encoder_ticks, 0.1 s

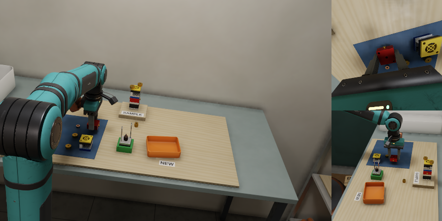R joints -11 3 106 0 72 -90, 660 120 876, 0 0 -100, -98 -19 0, 42. Camera -322 -348 1652, 83 15 -53, 26 -96 13
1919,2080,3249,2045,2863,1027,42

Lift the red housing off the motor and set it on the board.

1918,2087,3269,2047,2834,1027,32
